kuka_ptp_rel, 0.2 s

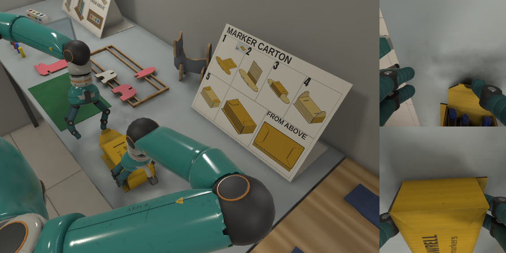R joints 132 70 -98 134 -86 50 96, 389 -52 26, 2 37 -93, -99 11 2, 80, tips 0 -52 145, 12 46 147, -12 46 146. L joints 114 85 -77 128 -66 75 59, 374 166 42, -22 -24 -95, 97 -15 -18, 65, tips 0 42 145, 12 -40 147, -12 -41 147. Torso joints 305. Base. Camera 158 -535 712, 47 52 -71, 74 -68 -1

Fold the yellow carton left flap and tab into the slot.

R: PTP_REL {A1 0.02, A2 -0.40, A3 0.08, A4 -0.13, A5 -0.11, A6 0.02, A7 0.35}
R: GRIP(65.2)
L: PTP_REL {A1 2.50, A2 -5.46, A3 -0.99, A4 -0.08, A5 -2.69, A6 3.48, A7 7.17}
L: GRIP(65.9)
